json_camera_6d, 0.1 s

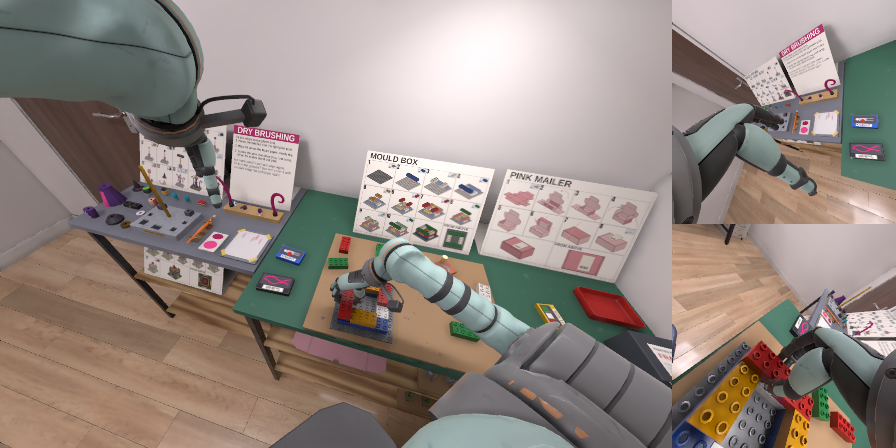R 27 195 578, -5 74 67, -98 -17 12, 27, tips 13 18 104, 18 57 105, 3 58 105. L -197 -62 351, -5 74 67, 52 60 -61, 81, tips 13 10 103, 18 -89 104, 3 -90 105. Base. Camera 597, 5 -74 -67
{"right": {"position": [0.027, 0.195, 0.578], "rotation": [-0.202, 0.649, -0.733, -0.978, -0.174, 0.116], "gripper": 0.027, "thumb": [0.013, 0.018, 0.104], "index": [0.018, 0.057, 0.105], "middle": [0.003, 0.058, 0.105]}, "left": {"position": [-0.197, -0.062, 0.351], "rotation": [0.854, -0.313, 0.415, 0.517, 0.596, -0.615], "gripper": 0.081, "thumb": [0.013, 0.010, 0.103], "index": [0.018, -0.089, 0.104], "middle": [0.003, -0.090, 0.105]}, "base": [0.000, 0.000, 0.000]}

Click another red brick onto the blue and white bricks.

{"right": {"position": [0.028, 0.199, 0.583], "rotation": [-0.201, 0.650, -0.733, -0.978, -0.175, 0.113], "gripper": 0.012, "thumb": [0.014, 0.029, 0.102], "index": [0.017, 0.051, 0.104], "middle": [0.003, 0.053, 0.104]}, "left": {"position": [-0.196, -0.062, 0.351], "rotation": [0.854, -0.313, 0.415, 0.517, 0.596, -0.615], "gripper": 0.081, "thumb": [0.013, 0.010, 0.103], "index": [0.018, -0.089, 0.104], "middle": [0.003, -0.090, 0.105]}, "base": [0.000, 0.000, 0.000]}
